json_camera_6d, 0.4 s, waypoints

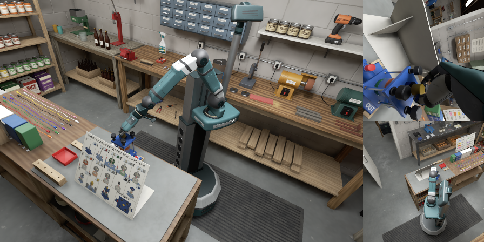R -331 69 1107, -53 49 70, -49 50 -72, 17, tips 15 26 124, 16 70 125, 7 45 63. Base. Camera 1008, 9 -79 -61
{"arm": {"position": [-0.331, 0.069, 1.107], "rotation": [0.694, 0.719, 0.021, -0.491, 0.495, -0.717], "gripper": 0.017, "thumb": [0.015, 0.026, 0.124], "index": [0.016, 0.070, 0.125], "middle": [0.007, 0.045, 0.063]}, "base": [0.000, 0.000, 0.000]}

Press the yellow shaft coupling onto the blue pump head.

{"arm": {"position": [-0.331, 0.066, 1.105], "rotation": [0.695, 0.719, 0.021, -0.491, 0.495, -0.717], "gripper": 0.021, "thumb": [0.015, 0.021, 0.124], "index": [0.015, 0.071, 0.125], "middle": [0.007, 0.043, 0.071]}, "base": [0.000, 0.000, 0.000]}
